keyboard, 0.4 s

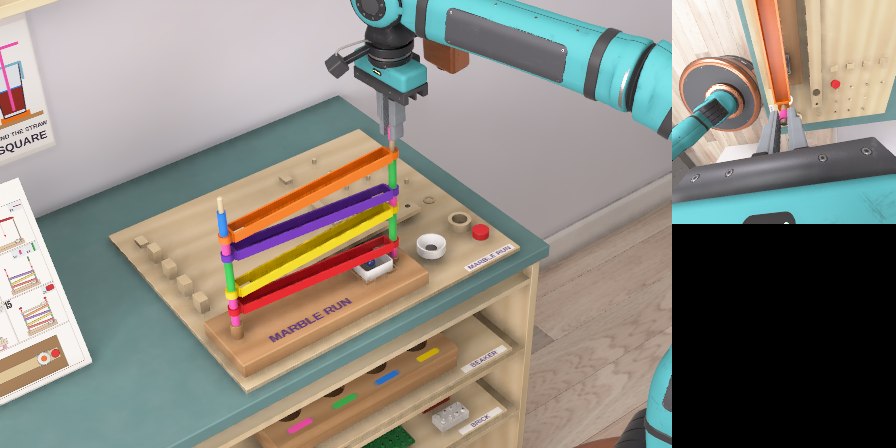R 45 920 1399, 1 100 0, -63 1 78, 11. Camera 1209, -3 62 79, 100 4 0

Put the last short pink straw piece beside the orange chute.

> a1 f9 x3
